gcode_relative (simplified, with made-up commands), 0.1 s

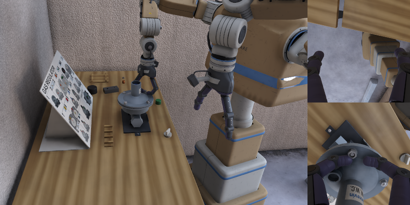R 364 -236 122, 1 0 -100, -52 85 0, 17, tips 0 -19 131, 0 15 130. L 399 294 320, 0 0 -100, 0 -100 0, 126, tips 0 75 146, 0 -74 147. Base. Camera 810 786 714, -38 -78 -49, -91 40 5

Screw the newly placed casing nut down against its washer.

T1 G91 G1 X-2.0 Y-3.3 Z0.4 A0.0 B0.0 C0.0 S14.9
T1 M100 (thumb) 0.0 1.0 0.2
